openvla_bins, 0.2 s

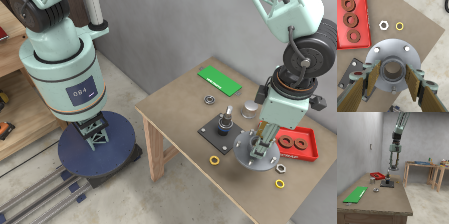R 272 91 725, 0 63 78, -40 71 -57, 57. Base. Camera 805, 0 -63 -78

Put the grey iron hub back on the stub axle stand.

119 95 124 128 128 128 68 128 128 128
